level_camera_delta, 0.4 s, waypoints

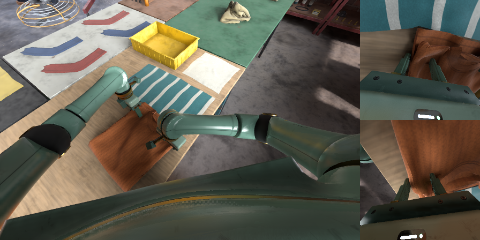R -43 574 211, -10 99 8, -74 -13 66, 50. L -219 573 372, 9 99 -9, 74 -13 -66, 50. Base. Camera 1390, 0 87 49, 100 0 0

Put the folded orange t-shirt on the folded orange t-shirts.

R495501504503500503487 L505502496497500497486 B500500500
